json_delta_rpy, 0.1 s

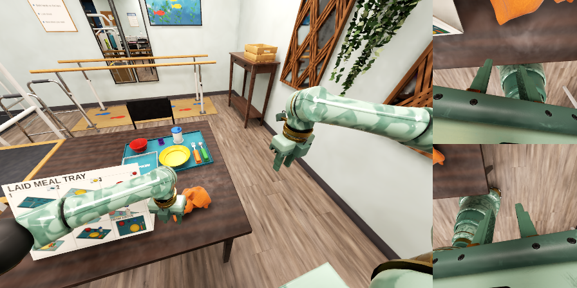R 370 -332 319, -1 0 -100, 7 -100 0, 35. L 398 55 126, -9 4 -99, -38 -93 0, 41. Base. Head -18 40. Camera 134 -27 677, 73 -24 -64, -31 -95 0

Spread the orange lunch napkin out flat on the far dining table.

{"left": {"position": {"x": 3.3, "y": 0.2, "z": -1.7}, "rotation": {"roll": 0.0, "pitch": 0.0, "yaw": 7.5}}}
